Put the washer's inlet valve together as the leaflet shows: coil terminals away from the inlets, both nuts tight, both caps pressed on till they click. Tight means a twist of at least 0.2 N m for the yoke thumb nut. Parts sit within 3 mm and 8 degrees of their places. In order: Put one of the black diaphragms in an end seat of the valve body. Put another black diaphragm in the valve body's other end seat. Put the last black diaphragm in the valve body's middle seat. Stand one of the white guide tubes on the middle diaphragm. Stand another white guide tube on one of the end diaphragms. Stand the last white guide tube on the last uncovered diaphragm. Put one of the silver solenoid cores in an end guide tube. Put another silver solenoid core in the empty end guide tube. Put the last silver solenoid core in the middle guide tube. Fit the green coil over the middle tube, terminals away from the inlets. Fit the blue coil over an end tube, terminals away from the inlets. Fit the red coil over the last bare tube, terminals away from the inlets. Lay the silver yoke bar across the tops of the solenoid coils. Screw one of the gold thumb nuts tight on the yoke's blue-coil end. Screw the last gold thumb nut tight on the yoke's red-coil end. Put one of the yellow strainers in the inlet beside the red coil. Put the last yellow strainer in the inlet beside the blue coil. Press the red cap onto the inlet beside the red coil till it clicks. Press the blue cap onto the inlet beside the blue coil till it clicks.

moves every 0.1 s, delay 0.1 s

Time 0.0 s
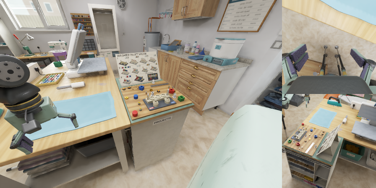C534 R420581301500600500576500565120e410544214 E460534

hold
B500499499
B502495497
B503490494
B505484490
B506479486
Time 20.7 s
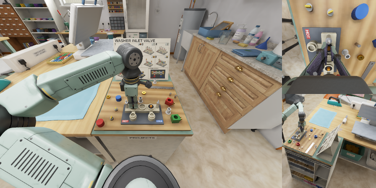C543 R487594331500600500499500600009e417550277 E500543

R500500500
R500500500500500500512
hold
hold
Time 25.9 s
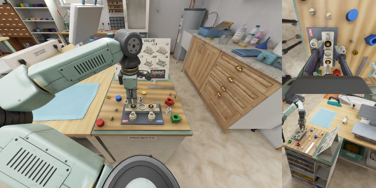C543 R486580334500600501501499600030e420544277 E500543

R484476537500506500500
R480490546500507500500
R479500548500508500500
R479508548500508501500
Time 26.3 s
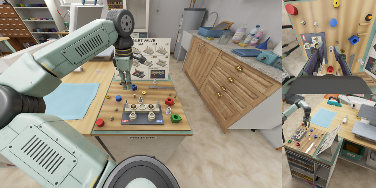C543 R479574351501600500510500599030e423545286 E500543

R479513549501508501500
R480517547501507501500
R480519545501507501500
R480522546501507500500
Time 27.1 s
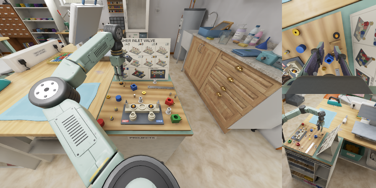C543 R463590387501600499531501595030e433556307 E500543

R491522520501503501500
R495516511
R497512505
hold
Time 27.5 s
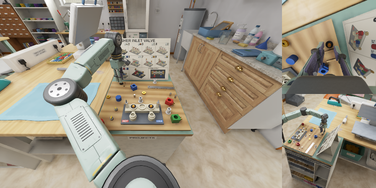C543 R460597393500600500533500594030e434559310 E500543

R500502501
hold
hold
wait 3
R500502500500501500500
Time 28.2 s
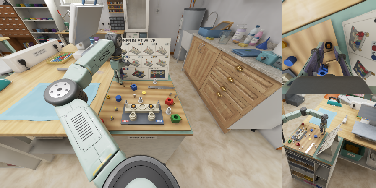C543 R460597393500600500533500594030e434559310 E500543

R500505499
R500508499
R500509500
R500508501
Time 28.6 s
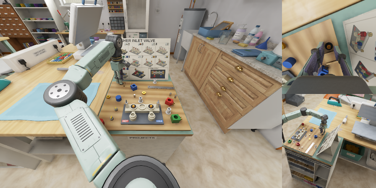C543 R460600393500600500534500594030e433561309 E500543

R500506500
hold
hold
hold
R500500500500500500478
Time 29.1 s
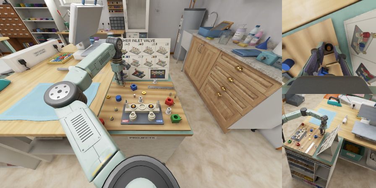C543 R460602393500600500534500594030e433562309 E500543

hold
hold
hold
hold
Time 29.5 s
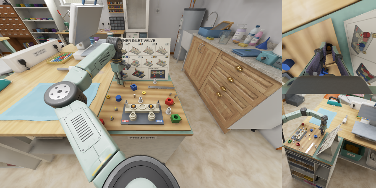C543 R460602393500600500534500594010e433562309 E500543

R500500500500500500497
hold
hold
R502489497500499500500
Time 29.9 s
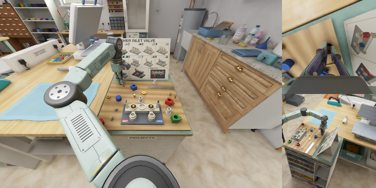C543 R460602393500600500534500594009e433562309 E500543

R505478491500498500500
R513471480500497500500
R520473468500495500500
R524479461500494500500
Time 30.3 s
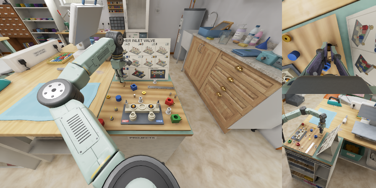C543 R465591385500600500530500596009e431556305 E500543

R526486457500493500500
R527494456499493499500
R528498455499493499500
R529500454499492499500
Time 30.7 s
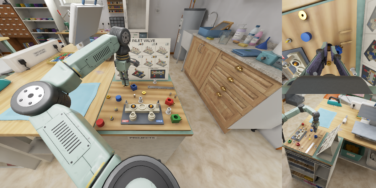C543 R476588367500600501520499598009e426553296 E500543

R529501454499492499500
R528502454499493499500
R528502456499493499500e496490486
R527502458499493499500
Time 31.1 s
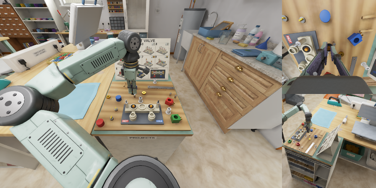C543 R488588348500600502509498600009e423550289 E500543

R524503461499493500500
R520504467499495499500
R516505474499496499500
R511504483499497499500
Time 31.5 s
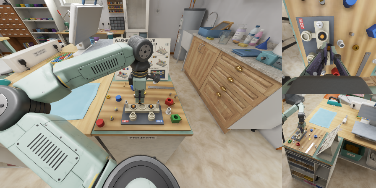C543 R497590334500600501501499600009e422547286 E500543

R506503491
R503502496
hold
hold
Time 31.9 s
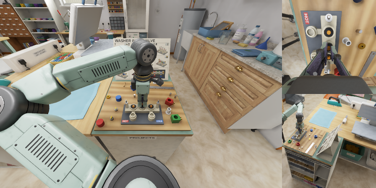C543 R499591331500600501500499600009e422547285 E500543

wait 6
R500501500
R501503500
R501504500
R500505500
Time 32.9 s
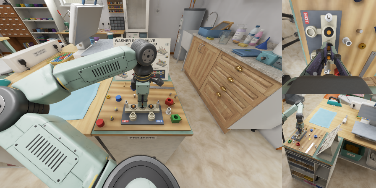C543 R499592331500600501500499600009e422547286 E500543

R499506500
R500506500
R500505500
hold
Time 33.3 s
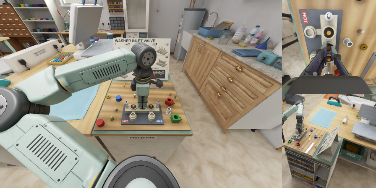C543 R499594331500600500500500600009e422548286 E500543

hold
R500500500
R500500500500500500511
hold
hold
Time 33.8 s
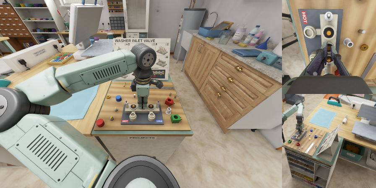C543 R499594331500600501500499600011e422548286 E500543

hold
hold
hold
R500491502
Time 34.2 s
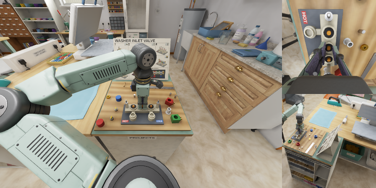C543 R499594331500600501500499600020e422548286 E500543

R499483507500500500520
R498478517
R496481527
R495492532
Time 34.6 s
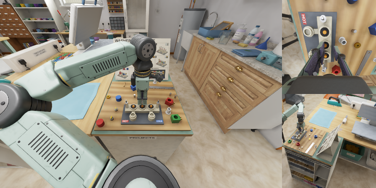C543 R498586338500600500500500600036e424545288 E500543

R495504532
R497513524
R498516514
R499514506
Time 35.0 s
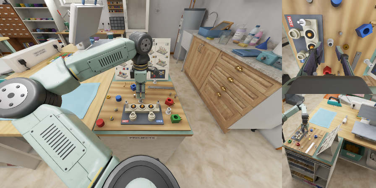C543 R496590348500600500500500600041e426548293 E500543

R500509502
R500504500
hold
hold
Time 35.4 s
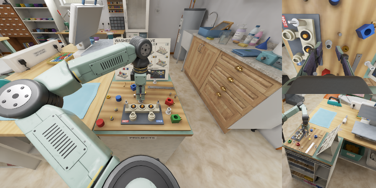C543 R496592348500600501500499600041e426549294 E500543

R500500500
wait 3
R500504500
R500509500
R500514500
R500515500
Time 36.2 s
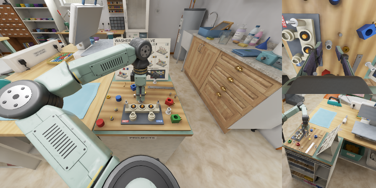C543 R496595348500600500500500600040e425550294 E500543

R500513500
R500508500
R500504500
hold
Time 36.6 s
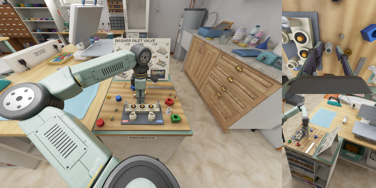C543 R496600348500600500500500600041e425552294 E500543

hold
R500500500500500500460
hold
hold
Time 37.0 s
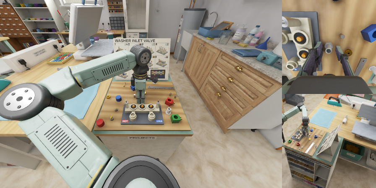C543 R496600348500600500500500600035e425552294 E500543

hold
hold
hold
hold
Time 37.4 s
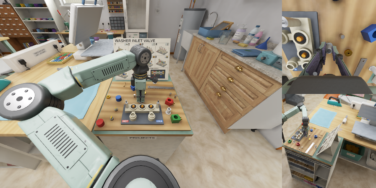C543 R496600348500600500500500600017e425552294 E500543

hold
hold
hold
R500491499
R500481496
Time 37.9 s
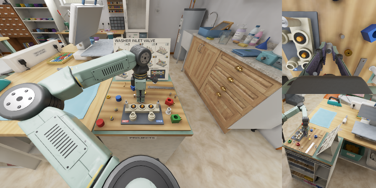C543 R496598348500600500500500600017e425551294 E500543

R501473489
R503470482
R504476474
R504486470
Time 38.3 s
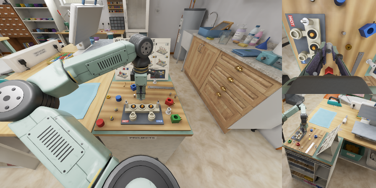C543 R497587341500600501500499600017e425546290 E500543

R504495472
R503501478
R502505487
R501506493
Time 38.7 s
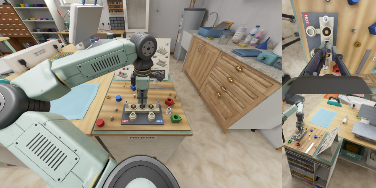C543 R498587332500600501500499600017e423546286 E500543

hold
hold
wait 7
R500501500
R500503500
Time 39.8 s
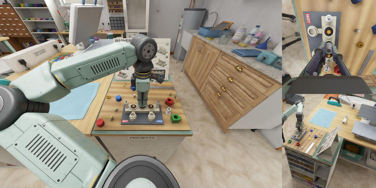C543 R499588331500600500500500600017e423546286 E500543

R500504500
R500505500
R500505500
R500505500e500499498
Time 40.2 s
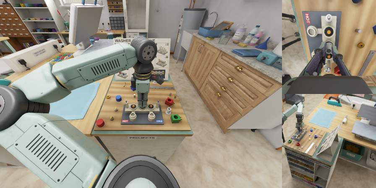C543 R499590331500600500500500600017e422547286 E500543

R500504500
R500503500
R500502500
hold
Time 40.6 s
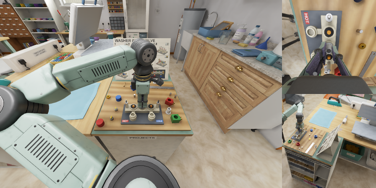C543 R499591331500600500500500600017e422546285 E500543

hold
hold
R500500500500500500514
hold
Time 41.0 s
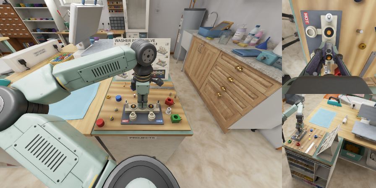C543 R499591331500600500500500600017e422546285 E500543

hold
hold
hold
hold
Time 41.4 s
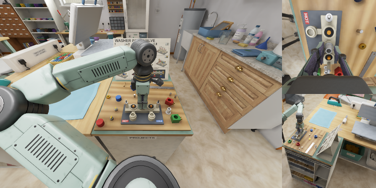C543 R499591331500600500500500600031e422546285 E500543

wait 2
R502489500500502500500
R506477500500506500497
R519469499500519500500
R532470497500532500500
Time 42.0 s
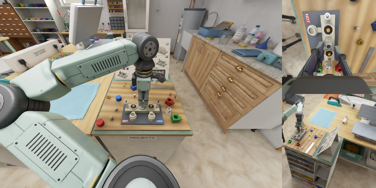C543 R502583331500600501512499599028e425544288 E500543

R543475496500542500500
R547484496500546501500
R550495496500550501500
R549506496500548500500
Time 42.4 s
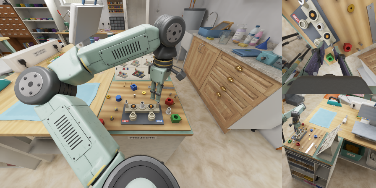C543 R521576329500600501570500571028e439544307 E500543

R539520496499538500500
R528530497500527500500
R515532499500515499500e507517513
R505528499500506499500
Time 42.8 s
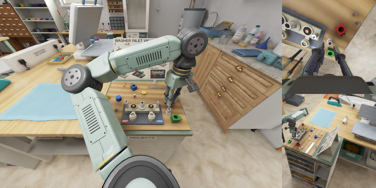C543 R534586328499600500593501536028e448552318 E500543

R500519500
R500512500
R500505500
hold
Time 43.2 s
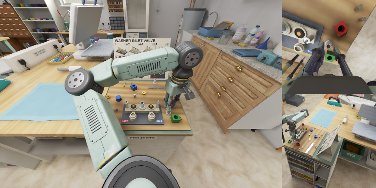C543 R534592328500600500594500535028e447555319 E500543

hold
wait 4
R500504500
R500509500
R500513500
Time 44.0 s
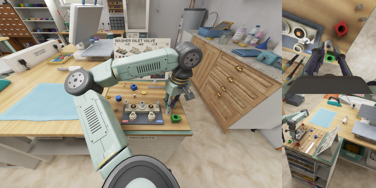C543 R534593328500600500594500535028e447556319 E500543

R500515500
R500513500
R500509500
hold
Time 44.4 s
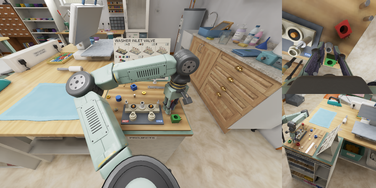C543 R534599328500600500594500535028e446558319 E500543

hold
R500500500500500500472
hold
hold
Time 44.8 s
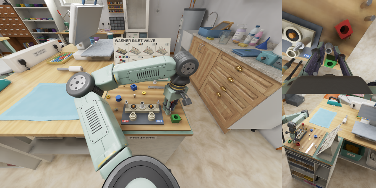C543 R534600328500600500594500535025e446558319 E500543

hold
hold
hold
hold
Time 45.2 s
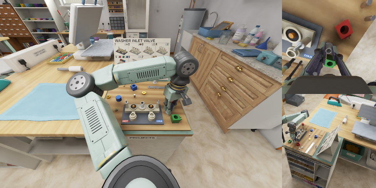C543 R534600328500600500594500535017e446558319 E500543

hold
R500487500
R498472500500498500500
R494458501500491500500
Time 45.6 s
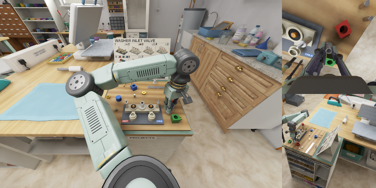C543 R533592328500600500593500537017e446556319 E500543

R488451502500483500500
R479452503500470500500
R471459504500457500500
R466474504500449500500e477470459
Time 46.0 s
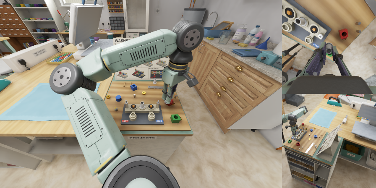C543 R526575329501600501571499570017e442543309 E500543

R464491504499447500500e476476457
R467512504499452500500
R473527504500461500500e478505476
R483532502500476501500e484519494
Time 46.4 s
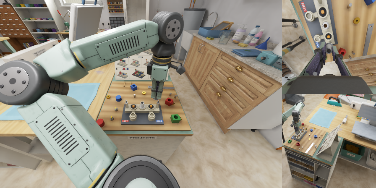C543 R512578331501600500510500599017e432539294 E500543

R492529501500488501500e490519502
R498521500
R500513500
R500506500
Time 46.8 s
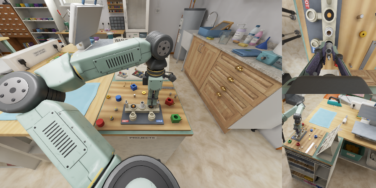C543 R510587331500600500500500600017e429544295 E500543

hold
hold
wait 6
R500501500
R500503500
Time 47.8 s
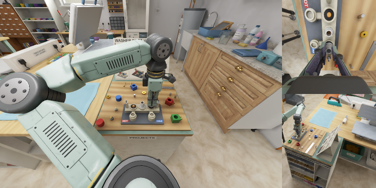C543 R510587331500600500500500600017e429544295 E500543

R500504500
R500505500
R500505500
R500505500
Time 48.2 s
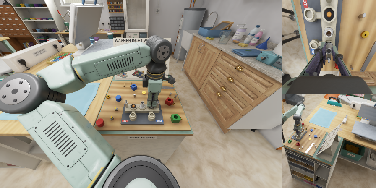C543 R510589331500600500500500600017e429545295 E500543

R500505500
R500504500
hold
hold
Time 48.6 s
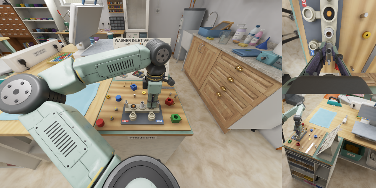C543 R510591331500600500500500600017e429546295 E500543

R500500500500500500514
hold
hold
hold
hold
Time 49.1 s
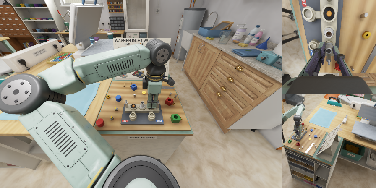C543 R510591331500600500500500600031e429546295 E500543

hold
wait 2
R500488501
R501474504
R503464515
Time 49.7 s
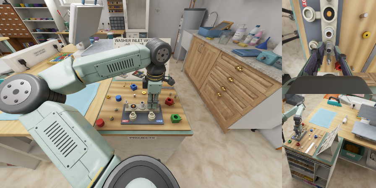C543 R510587331500600500500500600031e430544295 E500543

R506463528500500500510
R508471541
R510482549
R511493554
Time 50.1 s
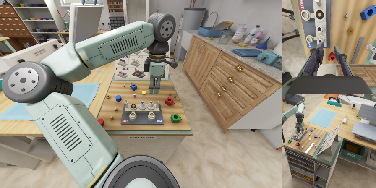C543 R513574345500600500500500600039e439539303 E500543

R511500555
R511507556
R510512555
R510516554
